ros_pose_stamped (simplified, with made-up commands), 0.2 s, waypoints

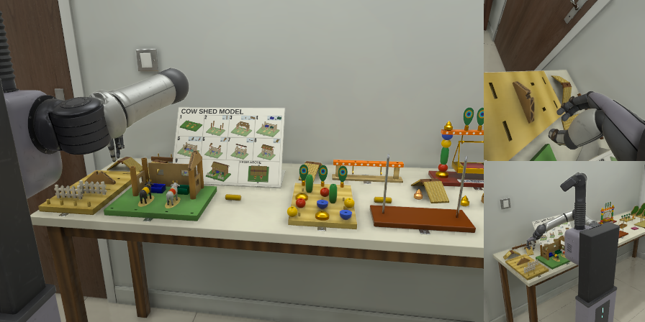R 530 49 901, 1 0 -100, 95 33 1, 24, tips 12 21 104, 20 58 105, 5 58 105, -8 34 55. Base. Camera -631 -636 1296, 93 20 -32, 20 -98 -3
pose: {position: {x: 0.5295, y: 0.0486, z: 0.9015}, orientation: {x: 0.581, y: 0.814, z: 0.002, w: 0.003}}
gripper: {position: 0.0243}
thumb: {thumb_x: 0.0121, thumb_y: 0.0207, thumb_z: 0.1045}
index: {index_x: 0.0201, index_y: 0.0577, index_z: 0.1050}
middle: {middle_x: 0.0049, middle_y: 0.0576, middle_z: 0.1053}
ring: {ring_x: -0.0081, ring_y: 0.0342, ring_z: 0.0553}
base: {forward: 0.0000, left: 0.0000, turn_left: 0.000}

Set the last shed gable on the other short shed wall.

pose: {position: {x: 0.5342, y: 0.0976, z: 0.8880}, orientation: {x: 0.664, y: 0.747, z: 0.004, w: 0.003}}
gripper: {position: 0.0241}
thumb: {thumb_x: 0.0122, thumb_y: 0.0206, thumb_z: 0.1045}
index: {index_x: 0.0198, index_y: 0.0578, index_z: 0.1051}
middle: {middle_x: 0.0044, middle_y: 0.0577, middle_z: 0.1053}
ring: {ring_x: -0.0081, ring_y: 0.0342, ring_z: 0.0554}
